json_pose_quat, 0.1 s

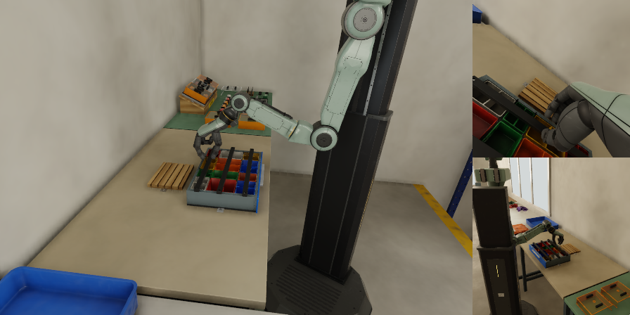R 317 -444 115, 1 0 -100, 50 -87 0, 24, tips 19 35 148, 30 77 150, 8 78 150, -13 49 79. Base. Camera 1176 304 653, -74 -52 -43, -59 81 4
{"arm": {"position": [0.317, -0.444, 0.115], "rotation": [0.001, 0.967, 0.257, 0.003], "gripper": 0.024, "thumb": [0.019, 0.035, 0.148], "index": [0.030, 0.077, 0.150], "middle": [0.008, 0.078, 0.150], "ring": [-0.013, 0.049, 0.079]}, "base": [0.000, 0.000, 0.000]}

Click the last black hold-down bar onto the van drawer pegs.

{"arm": {"position": [0.317, -0.444, 0.133], "gripper": 0.032, "thumb": [0.019, 0.029, 0.149], "index": [0.030, 0.083, 0.150], "middle": [0.008, 0.083, 0.150], "ring": [-0.013, 0.049, 0.080]}}
